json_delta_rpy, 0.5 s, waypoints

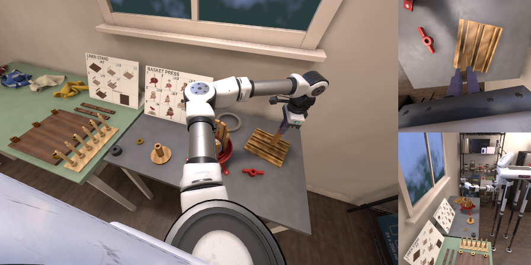R 757 -175 204, 1 0 -100, 99 11 1, 11. Base. Camera 242 25 693, 60 21 -77, 33 -94 0

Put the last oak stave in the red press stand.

{"arm": {"position": {"x": -97.3, "y": 110.4, "z": 36.5}, "rotation": {"roll": 0.0, "pitch": 0.6, "yaw": 33.6}, "grip": 0.00}}
